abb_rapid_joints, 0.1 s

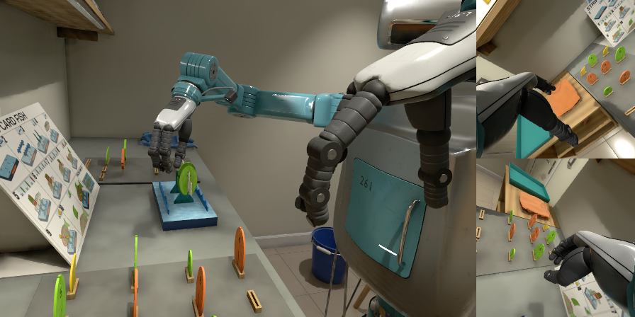R joints 96 44 -69 100 85 -68 8, 567 -135 206, 2 5 -100, 68 74 5, 23, tips 15 28 124, 24 66 125, 7 66 125. L joints -14 113 58 124 95 -79 54, 450 288 317, 0 0 -100, -100 0 0, 96, tips 15 12 123, 21 -106 124, 4 -106 125. Torso joints 225. Base. Camera 623 459 399, -30 -91 -28, -95 29 9
T_ROB_R: MoveAbsJ [96.5,44.0,-69.1,99.5,85.1,-68.3,7.8], vmax, fine, tool0;
T_ROB_R: g_MoveTo 22.7;
T_ROB_R: Set_thumb [14.6,27.8,124.4];
T_ROB_R: Set_index [23.5,65.6,125.0];
T_ROB_R: Set_middle [6.9,65.5,125.1];
T_ROB_L: MoveAbsJ [-14.2,113.4,58.0,124.0,95.0,-78.7,54.1], vmax, fine, tool0;
T_ROB_L: g_MoveTo 96.0;
T_ROB_L: Set_thumb [15.1,12.0,123.1];
T_ROB_L: Set_index [21.2,-105.7,124.2];
T_ROB_L: Set_middle [4.1,-106.2,125.3];
Set_torso [224.8];
Set_base [0.0,0.0,0.0];

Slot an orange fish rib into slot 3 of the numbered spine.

T_ROB_R: MoveAbsJ [98.2,37.3,-71.7,99.5,74.6,-69.2,24.8], vmax, fine, tool0;
T_ROB_R: g_MoveTo 22.5;
T_ROB_R: Set_thumb [14.8,28.0,123.6];
T_ROB_R: Set_index [23.5,65.7,124.9];
T_ROB_R: Set_middle [6.9,65.6,125.1];
T_ROB_L: MoveAbsJ [-14.2,113.3,58.0,124.0,95.0,-78.6,54.1], vmax, fine, tool0;
Set_base [-0.2,-0.1,0.0];
